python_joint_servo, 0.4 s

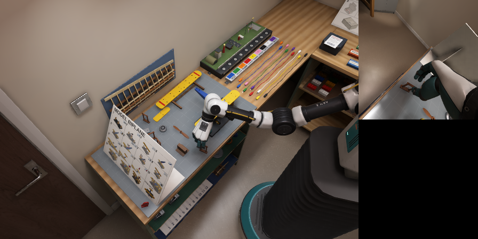R joints 46 -10 60 27 -92 -64, 589 -44 959, -1 0 -100, 26 97 0, 21, tips 15 29 124, 23 65 125, 6 65 125, -10 40 66, -21 39 59. Torso joints 449. Base. Camera 510 576 2071, 17 -54 -82, -97 -25 -4
arm.servo_j([0.797, -0.167, 1.047, 0.479, -1.600, -1.125])
arm.gripper.move(0.021)
arm.move_thumb(0.015, 0.029, 0.124)
arm.move_index(0.023, 0.065, 0.125)
arm.move_middle(0.006, 0.065, 0.125)
arm.move_ring(-0.010, 0.040, 0.066)
arm.move_little(-0.021, 0.039, 0.059)
torso.move(0.449)
base.move(0.000, 0.000, 0.000)

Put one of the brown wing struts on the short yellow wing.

arm.servo_j([0.797, -0.159, 1.008, 0.496, -1.571, -1.151])
arm.move_little(-0.021, 0.039, 0.058)
